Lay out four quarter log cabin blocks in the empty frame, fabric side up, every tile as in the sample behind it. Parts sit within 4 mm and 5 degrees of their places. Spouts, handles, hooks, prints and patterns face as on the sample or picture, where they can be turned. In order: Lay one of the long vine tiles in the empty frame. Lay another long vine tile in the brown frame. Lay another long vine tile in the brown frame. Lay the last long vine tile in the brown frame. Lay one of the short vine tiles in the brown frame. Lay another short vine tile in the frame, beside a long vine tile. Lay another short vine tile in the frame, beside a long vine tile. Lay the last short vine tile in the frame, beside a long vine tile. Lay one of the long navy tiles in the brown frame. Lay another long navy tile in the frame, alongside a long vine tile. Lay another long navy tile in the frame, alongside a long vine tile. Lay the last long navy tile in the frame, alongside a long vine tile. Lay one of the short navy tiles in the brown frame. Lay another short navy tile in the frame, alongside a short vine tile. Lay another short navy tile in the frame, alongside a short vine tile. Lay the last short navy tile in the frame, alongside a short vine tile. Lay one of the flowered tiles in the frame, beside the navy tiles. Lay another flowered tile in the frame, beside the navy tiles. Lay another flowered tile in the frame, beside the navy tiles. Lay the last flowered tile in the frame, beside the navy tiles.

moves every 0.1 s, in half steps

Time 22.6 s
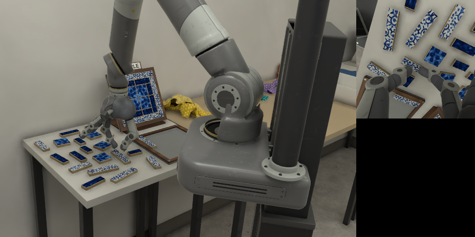C523 R459655555500600500408500540013t500481676i530625657m500517678r470625657e481503504

R459506430500566500500e465506435
R463518434500564500500e463514444
R468528447500552500500e464520458
R478532465500532500500e471522479
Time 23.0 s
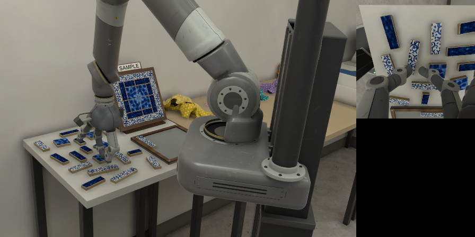C523 R449659539501600501442500582013t500481676i530625657m500517678r470625657e473506491

R489530482498518502500e480518497
R498524494e488514511
R500516500e495506512
Re498502508
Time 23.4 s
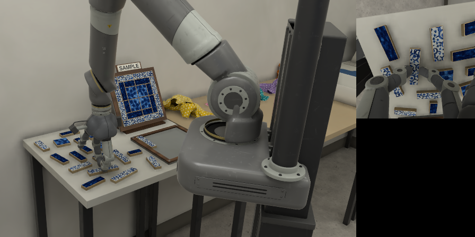C523 R448664536500600500449500586013t500481676i530625657m500517678r470625657e469510492

hold
hold
Rt500505500m500495500
hold
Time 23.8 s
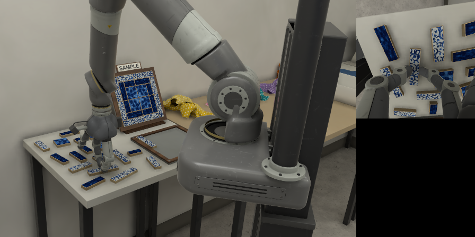C523 R448664536500600500449500586013t500481676i530625657m500517678r470625657e469510492

Rm500495500
Rt500505500m500495500
Rt500505500m500495500
Rt500505500m500494500
